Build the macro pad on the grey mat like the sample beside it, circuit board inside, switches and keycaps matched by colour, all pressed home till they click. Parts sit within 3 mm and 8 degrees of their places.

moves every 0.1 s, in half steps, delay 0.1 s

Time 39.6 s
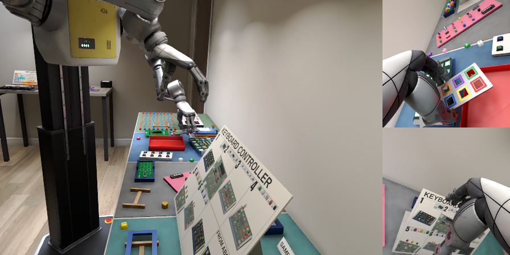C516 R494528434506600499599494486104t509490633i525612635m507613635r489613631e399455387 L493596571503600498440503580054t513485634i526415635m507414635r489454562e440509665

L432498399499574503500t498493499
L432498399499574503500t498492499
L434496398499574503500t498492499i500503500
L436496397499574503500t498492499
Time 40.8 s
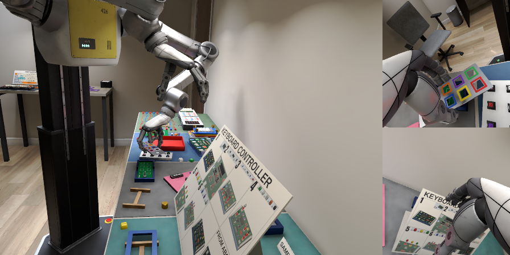C516 R494528434506600499599494486104t509490633i525612635m507613635r489613631e399455387 L460597503498600499588502547054t513485634i526415636m507414635r489454562e518495575

L484506410502564499500t498493499
L482510434503548501500t498493499
L487510467501526502500t498493499
L494504489500510500500t498492499
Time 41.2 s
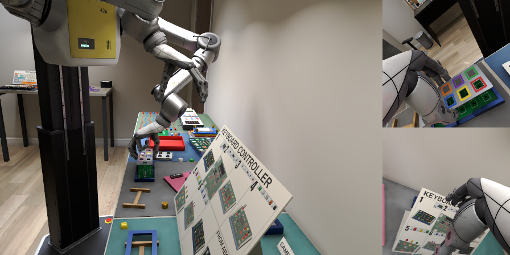C516 R494528433506600500599494486104t509490633i525612635m507613635r489613631e399455387 L458599489498600500599502515054t513485634i526415636m507414635r489454562e515492551

Lt498492499
Lt498493499
L498500501t498493499
L501518502497498499500t498493499
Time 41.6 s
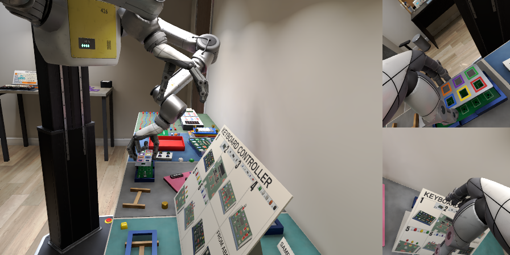C516 R494528434506600499599494486104t509490633i525612635m507613635r489613631e399455387 L458599489498600500599502513054t513485634i526415636m507414635r489454562e514493549

L502540506497496499500t498492500e491530503
L503550508499494498500t498492500e487534500
L502544506499494496500t498492499e489530499
L501534504t498493499e490528501
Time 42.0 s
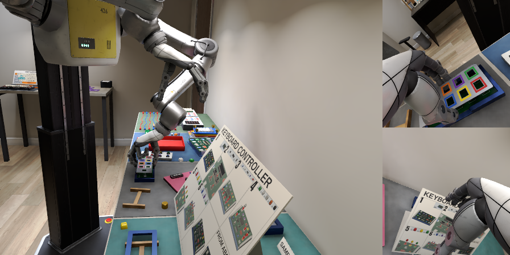C516 R494528434506600499599494486104t509490633i525612635m507613635r489613631e399455387 L458607489499600499599501516054t513485634i526415636m507414635r489454562e513498549

L499522503t498493499e492520501
L499512503t498493499e494510496
Lt498493499
Lt498492499
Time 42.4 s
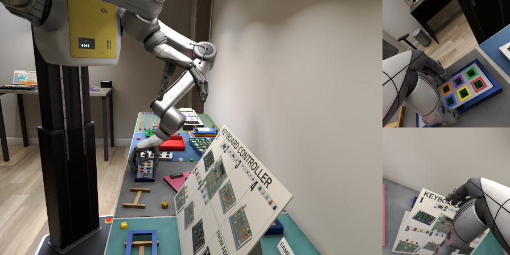C516 R494528434506600499599494486104t509490633i525612635m507613635r489613631e399455387 L458612489500600499599500517054t513485634i526415636m507414635r489454562e511501548

Lt498492499
Lt498494499m500503500
Lt499497500i500501500m500501500
Lt500501500i500499500m500499500
hold
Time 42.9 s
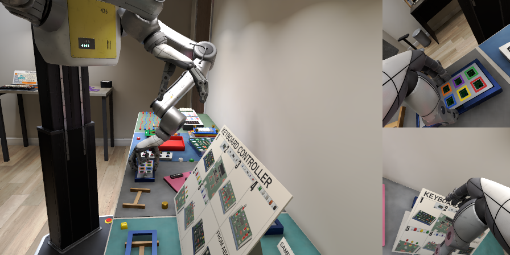C516 R494528434506600499599494486104t509490633i525612635m507613635r489613631e399455387 L458612489500600499599500517054t513485634i526415636m507414635r489454562e511501548

Lm500499500
Lt500501500i500498500m500499500
Lt500502500i500496500m500497500
Lt499504500i500492500m500496500r500501502
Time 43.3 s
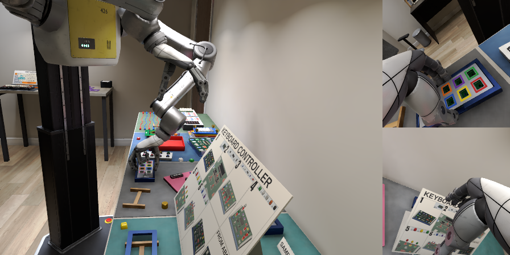C516 R494528434506600499599494486104t509490633i525612635m507613635r489613631e399455387 L458612489500600499599500517057t512487634i526414635m507412635r489454562e511501548

Lr500501505
Lt500502500i500498500m500497500r500501506
Lr500501506
L498494501r500501504
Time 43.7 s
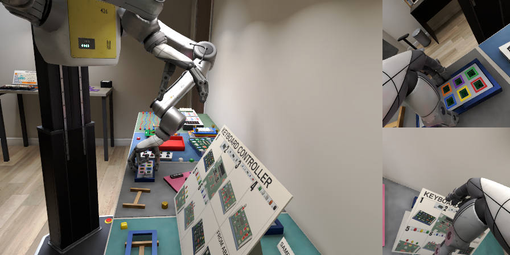C516 R494528434506600499599494486104t509490633i525612635m507613635r489613631e399455387 L458612489500600499599500517066t512490634i526408635m507409635r489456567e511501548

L498488501
L499478503i499500500r500500501
L499470504r500500501
L498462513
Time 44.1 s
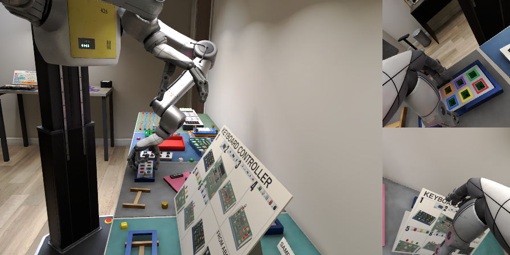C516 R494528434506600499599494486104t509490633i525612635m507613635r489613631e399455387 L458609489500600499598500517066t512490634i526408635m507408635r489457571e512499549

L499456528
L500454538
L500456538
L499468528e511472515
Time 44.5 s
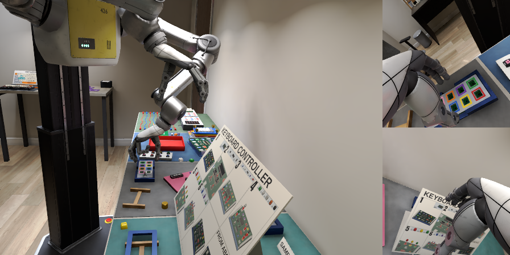C516 R494528434506600500599494486104t509490633i525612635m507613635r489613631e399455387 L459600494501600499599500517066t512490634i525408635m507408635r489457571e516491554

hold
hold
hold
hold
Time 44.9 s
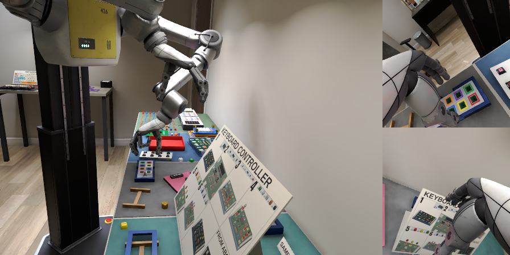C516 R494528434506600499599494486104t509490633i525612635m507613635r489613631e399455387 L459597497500600499598500517066t512490634i525408635m507408635r489457571e517489555

hold
hold
L499498504
hold
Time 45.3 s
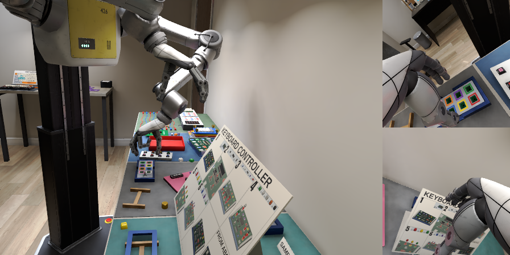C516 R494528434506600499599494486104t509490633i525612635m507613635r489613631e399455387 L459597497500600499599500517066t512490634i525408635m507408635r489457571e517489555

hold
L497500503
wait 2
Lt500503501i499495501m499510497
Lt498510501i495488501m499528484
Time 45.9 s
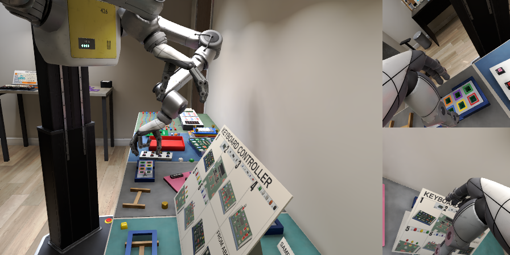C516 R494528434506600499599494486104t509490633i525612635m507613635r489613631e399455387 L459597497500600499599500517066t512491634i525406636m506411634r489457571e517489555

Lt497516499i493484499m499538465
Lt498515498i493487498m501531454
Li498492498m501515466
Li498497499m501504483
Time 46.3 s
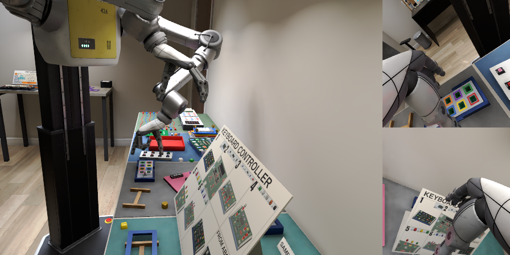C516 R494528434506600499599494486104t509490633i525612635m507613635r489613631e399455387 L459597497500600499599500517072t509509633i517388635m506453586r489457571e517489555

Lm500500494
hold
hold
hold
L499502515498482501500t501494501i500508501
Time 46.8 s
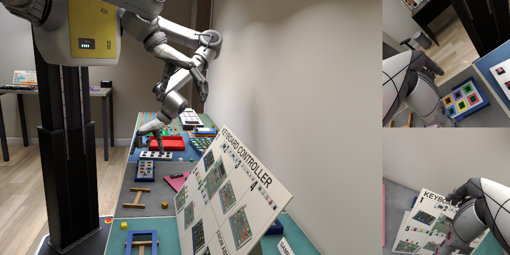C516 R494528434506600499599494486104t509490633i525612635m507613635r489613631e399455387 L459597497500600499599500517073t509510633i516387634m506453580r489457571e517489555

L501506529499460503500t502490501i500511501
L499508547499438503500t502488501i500512501e503542620
L495508554499428504500t502489500i500510500e478592683
L493506561497420505500t502490497i500510497e441620719
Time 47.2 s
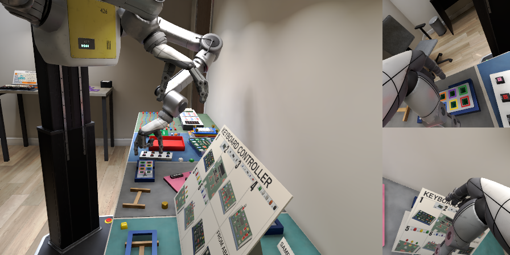C516 R494529433506600500599494486104t509490633i525612635m507613635r489613631e399455387 L459599503500600499589501547055t511498634i516401636m506453580r489457571e518492567

L500504561497418503500t502490494i500510493
L502502561496418501500t503491491i500509490
L501504559496418499500t502491491i500509491
L502512556497420499500t502490494i500509495
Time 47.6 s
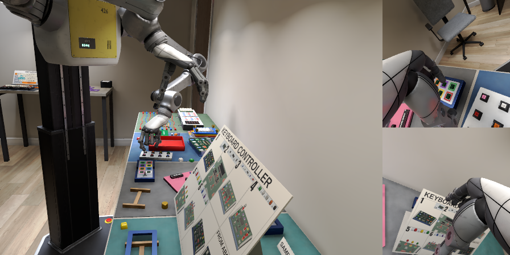C516 R494528434506600499599494486104t509490633i525612635m507613635r489613631e399455387 L459599516497600497543504590032t514483625i517417625m506453580r489457571e495519618

L501522552497426499500t502491498i501510499
L501526542497442499500i501510500
L500526530497458497500i501510500
L499516517499478498500t500497500i501511500
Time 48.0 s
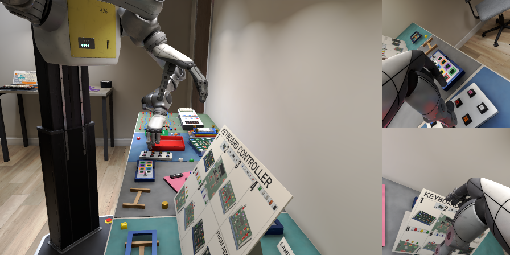C516 R494528434506600499599494486104t509490633i525612635m507613635r489613631e399455387 L460603524498600495506505600018t515475623i518428624m506453580r489457571e474529633

L498506507499492498500t501496500i501505500
L500500500t501493500i501505500
Lt501491500i500504500
Lt501494500i500503500
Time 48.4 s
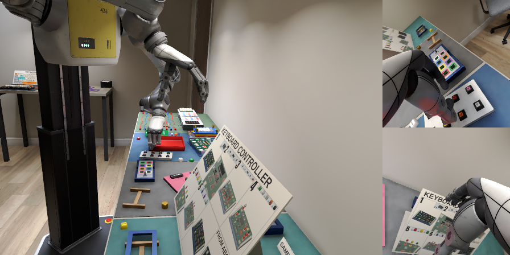C516 R494528434506600499599494486104t509490633i525612635m507613635r489613631e399455387 L460605525500600494499506600006t517467623i519436624m506453580r489457571e466532637

Lt501494500
L496508501t500497499i500503499
L496524499500498500500t500495498i501506497m500500497r500500497
L496532499502496499500t500499500i500501500m500500501r501500500
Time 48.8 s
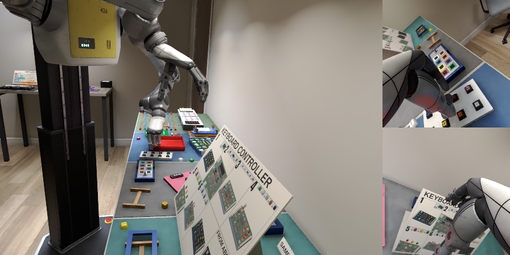C516 R494528434506600499599494486104t509490633i525612635m507613635r489613631e399455387 L459607525500600494499506600000t518461622i519439623m507453579r489457570e465533636

L496526499r500500501
L496516501m500500502
Li500499500
L498502501
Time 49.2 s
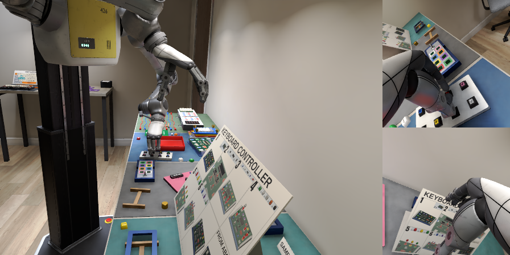C516 R494528434506600499599494486104t509490633i525612635m507613635r489613631e399455387 L459611525500600495498505600000t518461622i519438624m507453580r489457571e463535636

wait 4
L497498499
hold
hold
hold
Lt501496500i500503500
Lt501495500i500505500
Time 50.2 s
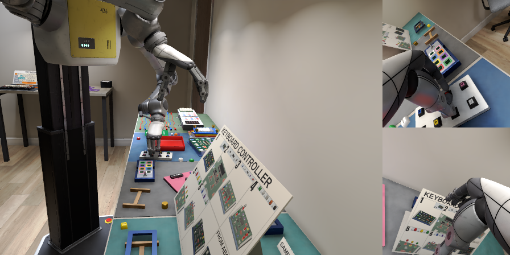C516 R494528434506600499599494486104t509490633i525612635m507613635r489613631e399455387 L459611525500600495498505600000t518461622i519438624m507453580r489457571e462535635

Lt501495500i500505500
Lt500499499i500501499
Lt500498498i501504497m500500499r500500499
Lt500496498i501505497m500500496r500500497
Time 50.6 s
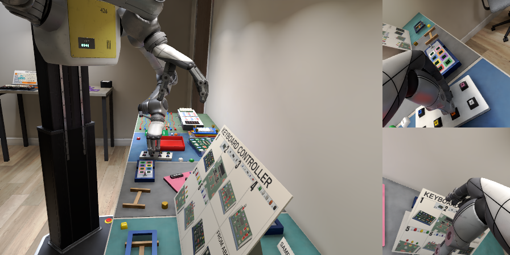C516 R494528434506600499599494486104t509490633i525612635m507613635r489613631e399455387 L459611525500600495498505600000t518457622i519440624m507453580r489457571e462535635

hold
L498496501m500500496r500500497
L498492501t500496499i501504498m500500497r500500497
L500486500t500496499m500500497r500500497
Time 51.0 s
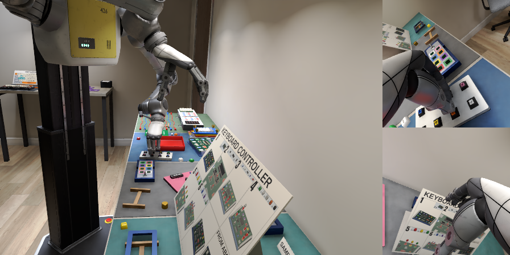C516 R494528434506600499599494486104t509490633i525612635m507613635r489613631e399455387 L459611525500600495498505600000t519456622i519441623m507453575r489457567e462535635

L500480500t500496499i501505498m500500497r500499497
L498472501m500500497r500499497
L498468494498510501500
L499470485498528501500t500495498m500499498r500499498
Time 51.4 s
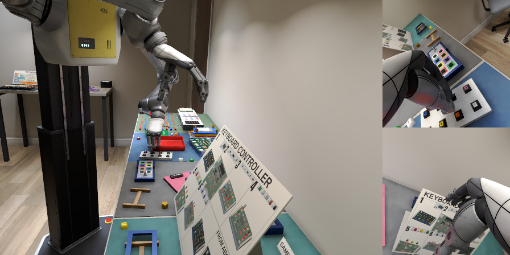C516 R494528434506600499599494486104t509490633i525612635m507613635r489613631e399455387 L459607525500600495498505600000t519456622i520442623m507453571r489456563e464534636

L500470475498550501500
L501468466498566501500
L502472461499576503500m500499499r500499499
L503482459499578503500
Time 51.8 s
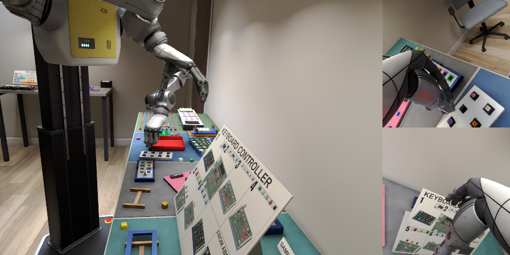C516 R494528434506600499599494486104t509490633i525612635m507613635r489613631e399455387 L459601519498600493535507594000t519456622i520442624m507452570r489455562e484524628

L504490463499578503500e641388336
L502496461499578504500e617386315
L500502464499572504500e592380285
L506508466501564502500e556404306
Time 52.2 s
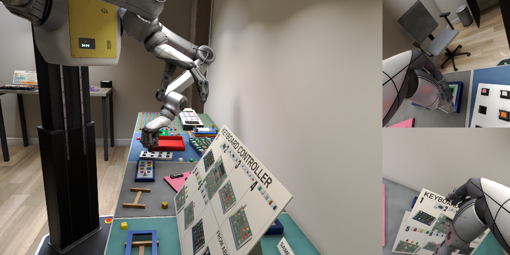C516 R494528434506600499599494486104t509490633i525612635m507613635r489613631e399455387 L459600511493600494578509561000t519456622i520442624m507451569r489454561e511504598

L507512470502556499500e518462365
L496512476503548501500e496508421
L494512483501538504500e488528453
L497508491501522502500e490524472
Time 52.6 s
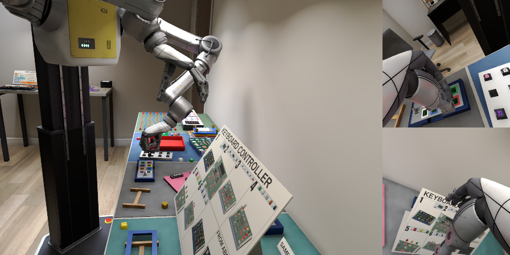C516 R494528433506600499599494486104t509490633i525612635m507613635r489613631e399455387 L460603505490600497596510526000t519456622i520442624m507451569r489454561e517496568

hold
L498500501502502499500
hold
hold
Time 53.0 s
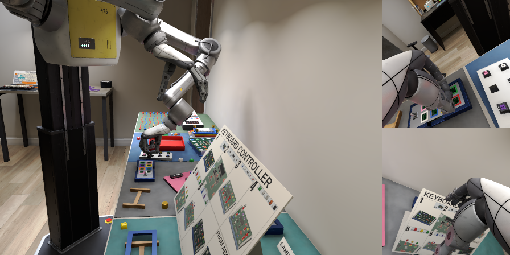C516 R494528434506600499599494486104t509490633i525612635m507613635r489613631e399455387 L460604505490599499597510522000t519456622i520442624m507451569r489454561e517497566

L496512501500496500500
L496526499500492500500
L496526501
L499518503
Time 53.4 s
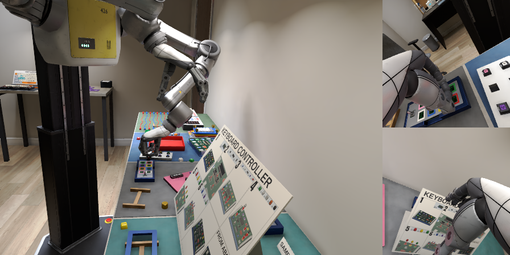C516 R494528434506600499599494486104t509490633i525612635m507613635r489613631e399455387 L459607505490599499596510526000t519456622i520442624m507451569r489454561e516499566

L501512502
L500508500
L501504502
L501502502
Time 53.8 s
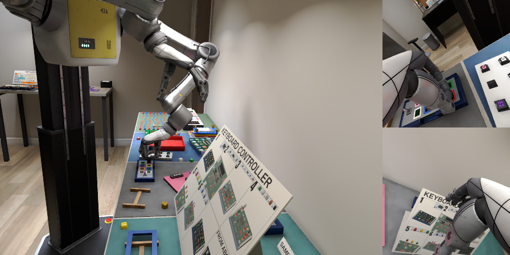C516 R494528434506600499599494486104t509490633i525612635m507613635r489613631e399455387 L460609505490599498596510526000t519456622i520442623m507451569r489454561e515502567

L498502501
L494500500
L496500499506500500500
L499502498513500502500
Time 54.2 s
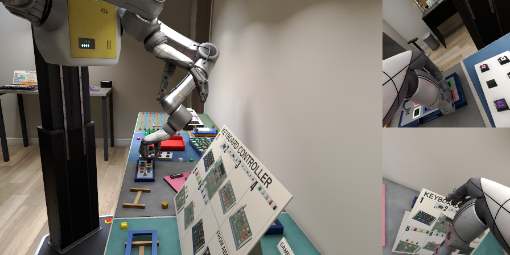C516 R494528434506600499599494486104t509490633i525612635m507613635r489613631e399455387 L460610505490599500596510526000t519456622i520442624m507451569r489454561e515502566

L501510496525502504500
L501516496530502507500
L499520496523502505500e483520457
L498524501
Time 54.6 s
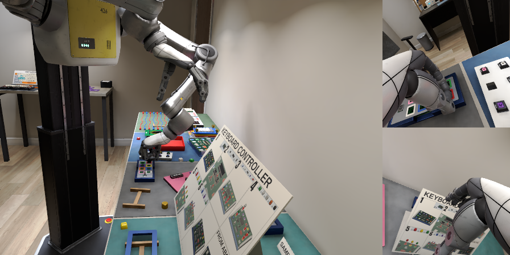C516 R494528434506600499599494486104t509490633i525612635m507613635r489613631e399455387 L460611505486598517596509527000t519456621i520442623m507451569r489454561e512504558

hold
hold
hold
L499506503t500496500i500504499
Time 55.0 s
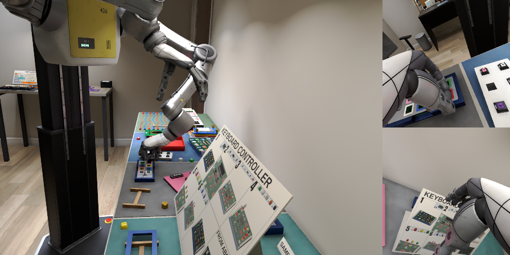C516 R494528434506600499599494486104t509490633i525612635m507613635r489613631e399455387 L460611505486597517596509526000t519456620i520441622m507451569r489454561e512504557

L499492503499500498500t500499500i500501500
L499484503490498497500t500500499i500500499
L497476505479498494500i500500499
L496472508472498493500
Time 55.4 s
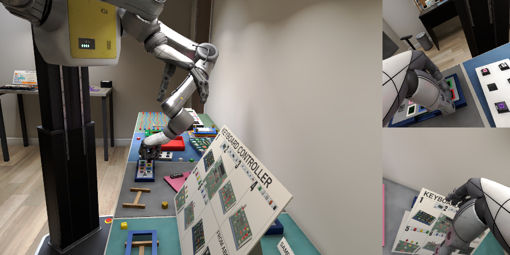C516 R494529433506600500599494486104t509490633i525612635m507613635r489613631e399455387 L460609504488599511596509527000t519456620i520441622m507451569r489454561e514501561

L498468511472496493500t500502501i500498501m500500502r500501504e518466540
L507462521481482494500t499503502m500501507r500502507
L517462532492464496500i499498502r500502507
L520472542499448498500t499502501i499498501m500500506r500501505e510470585
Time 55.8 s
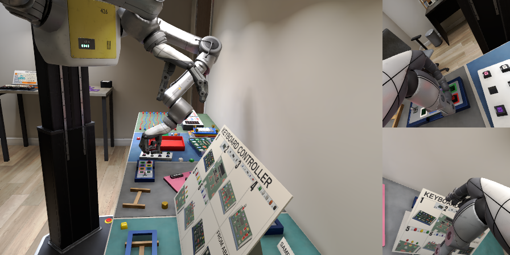C516 R494528434506600499599494486104t509490633i525612635m507613635r489613631e398455387 L461603507492600497594508534000t518459621i520439623m507452574r489456567e517495567

L519482549500440500500m500501504e487520642
L519490555501434502500m500501504r500500502e452570694
L525498561500428500500m500500502e418588707
L530502564501424497500t500501500e392586693
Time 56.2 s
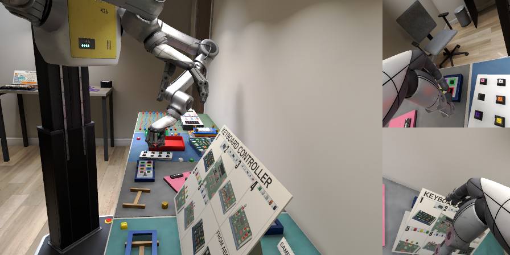C516 R494528434506600500599494486104t509490633i525612635m507613635r489613631e399455387 L466599516494600495571508570000t518460622i519437624m507454579r489456571e515497595

L532504563501424497500
L533510561501424497500m500500501
L534520558501426496500
L527526550501438496500
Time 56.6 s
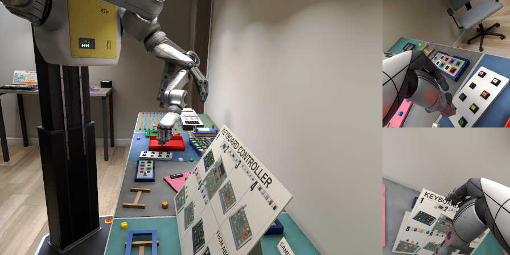C516 R494528434506600499599494486104t509490633i525612635m507613635r489613631e399455387 L474600529497600494520506598000t518461622i519437624m507453580r489456571e486515635

L520532540501454497500
L512526523501472497500
L506514511
hold
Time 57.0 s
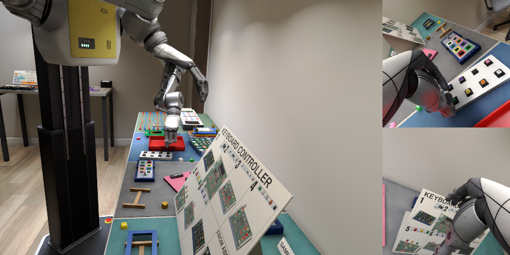C516 R494528434506600499599494486104t509490633i525612635m507613635r489613631e399455387 L477605534499600494498506600000t518461622i519437624m507453580r489456571e472522642

hold
L498504501
L498516501
L498528501
